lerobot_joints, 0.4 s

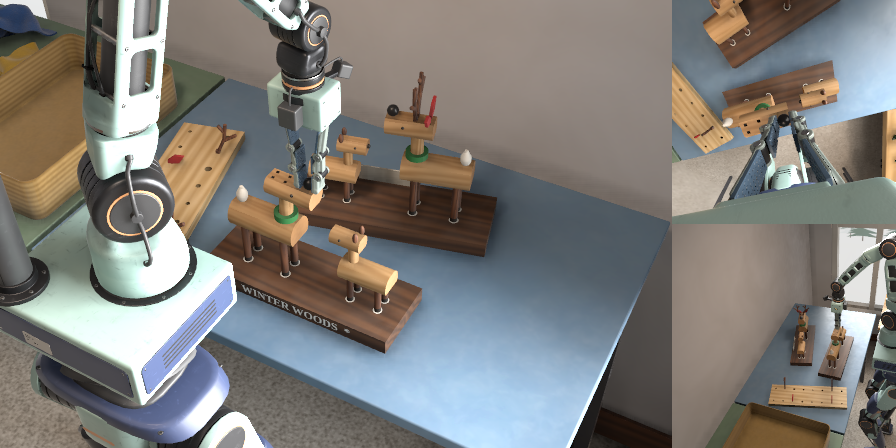R joints 36 7 24 134 -5 39 -9, 341 -80 264, 0 -1 -100, 1 -100 1, 20. Torso joints 424. Base. Camera -602 -708 1208, 63 38 -68, 51 -86 -2
{"j1.pos": 36.4, "j2.pos": 6.9, "j3.pos": 23.6, "j4.pos": 134.4, "j5.pos": -5.0, "j6.pos": 39.5, "j7.pos": -9.4, "grip.pos": 14, "t1.pos": 424.3, "forward.pos": 0.0, "left.pos": 0.0, "turn_left.pos": 0.0}

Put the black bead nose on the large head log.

{"j1.pos": 36.4, "j2.pos": 6.7, "j3.pos": 23.7, "j4.pos": 134.4, "j5.pos": -4.6, "j6.pos": 40.0, "j7.pos": -9.6, "grip.pos": 29, "t1.pos": 423.7, "forward.pos": 0.0, "left.pos": 0.1, "turn_left.pos": 0.0}
